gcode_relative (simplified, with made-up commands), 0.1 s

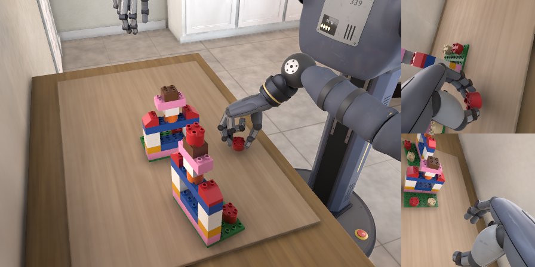R 517 -314 255, 0 0 -100, 81 59 0, 60, tips 15 9 124, 24 84 125, 7 84 126, -9 40 66, -21 39 60. L 437 6 43, 24 16 -96, -55 84 1, 24, tips 15 -27 124, 25 -66 125, 7 -66 125, -10 -42 56, -22 -41 52. Base. Camera 902 474 576, -47 -63 -62, -81 59 1

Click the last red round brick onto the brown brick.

T1 G91 G1 X0.0 Y0.0 Z0.0 A0.0 B0.0 C0.0 S59.4
T2 G91 G1 X-0.2 Y-0.2 Z-0.5 A1.7 B-2.9 C0.0 S9.4
